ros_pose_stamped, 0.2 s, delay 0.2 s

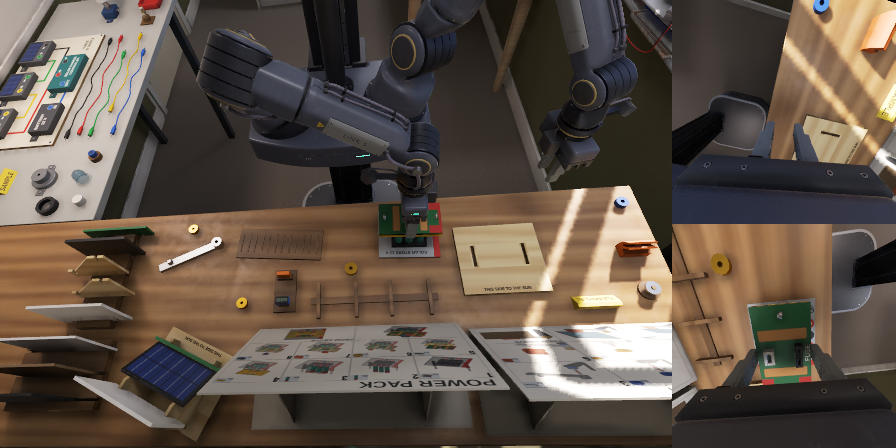R 371 158 937, 0 -1 -100, -100 3 0, 75. L 303 450 981, 0 0 -100, 99 17 0, 27. Base. Camera 787 77 1659, -49 -10 -87, 0 99 -11
right_pose: {position: {x: 0.3710, y: 0.1581, z: 0.9366}, orientation: {x: 0.695, y: -0.719, z: 0.003, w: 0.005}}
right_gripper: {position: 0.0750}
left_pose: {position: {x: 0.3027, y: 0.4505, z: 0.9814}, orientation: {x: 0.645, y: 0.764, z: 0.000, w: 0.002}}
left_gripper: {position: 0.0268}
base: {forward: 0.0000, left: 0.0000, turn_left: 0.000}

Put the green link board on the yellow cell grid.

right_pose: {position: {x: 0.3715, y: 0.1589, z: 0.9343}, orientation: {x: 0.695, y: -0.719, z: 0.003, w: 0.004}}
right_gripper: {position: 0.0652}
left_pose: {position: {x: 0.3028, y: 0.4506, z: 0.9813}, orientation: {x: 0.645, y: 0.764, z: 0.001, w: 0.002}}
